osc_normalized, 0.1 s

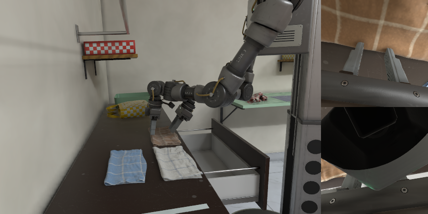R 481 54 832, 55 22 -81, 36 -93 -1, 38. L 572 90 829, 14 6 -99, -35 94 0, 38. Base. Camera 254 1085 1162, 26 -94 -20, -97 -26 -4

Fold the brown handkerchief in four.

[-0.001, 0.000, -0.022, 0.000, 0.000, 0.000, 0.31, 0.001, 0.000, -0.020, 0.000, 0.000, 0.000, 0.31, 0.000, 0.000, 0.000]
